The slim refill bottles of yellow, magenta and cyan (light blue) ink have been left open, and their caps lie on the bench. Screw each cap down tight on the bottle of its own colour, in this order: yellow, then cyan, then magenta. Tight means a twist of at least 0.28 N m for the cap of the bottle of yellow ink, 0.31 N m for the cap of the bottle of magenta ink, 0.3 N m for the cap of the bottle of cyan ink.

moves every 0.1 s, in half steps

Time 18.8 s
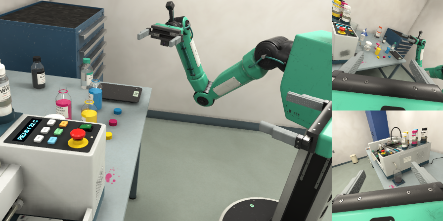C528 R499569505459506409409500541110e566644576 L563567389427507568565473571110e679618341

R503498501500500500460 L503498501
R494512496498500492460
R481532487499502478460
R467556480500504462473
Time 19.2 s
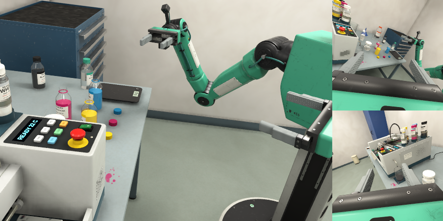C528 R496573504460510409409510541056e566644576 L563567389427507568564473571110e679618341

R456574476504506452500
R453582476509510443500
R457580478513514439500
R460576481516518440500
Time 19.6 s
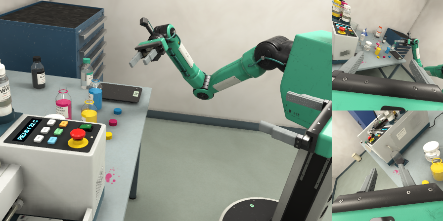C528 R486591499462533414424543550052e564638582 L563567389427507568564473572110e679618341

R464572484519520442500
R464570484518522445500
R464570484519526447500
R465570486520528449500
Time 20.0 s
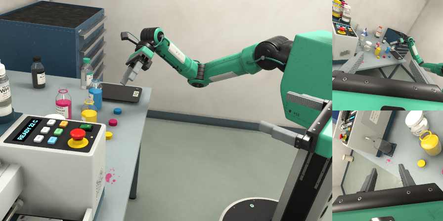C528 R477606495467559426456560567052e555626587 L563567389427507568564473572110e679618341

R465568486521530450500
R466568485522534452500
R466566485524536456500
R468566488524538458500e440438475
